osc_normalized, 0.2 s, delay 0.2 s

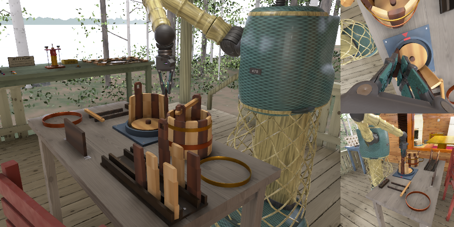R 557 -218 985, -2 2 -100, 80 -60 -3, 11. Base. Camera 1326 687 1271, -63 -71 -32, -75 66 1

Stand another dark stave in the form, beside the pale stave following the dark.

[0.000, 0.000, 0.000, 0.000, 0.000, 0.000, 0.99, 0.000, 0.000, 0.000]
